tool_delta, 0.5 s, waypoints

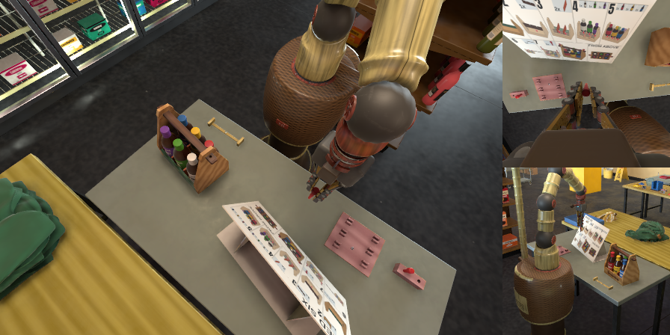R 193 509 199, 2 100 -2, -73 2 68, 15. Base. Camera 812, 6 89 44, 100 -6 0

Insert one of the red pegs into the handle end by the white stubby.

R558692473499501504485 B500500500
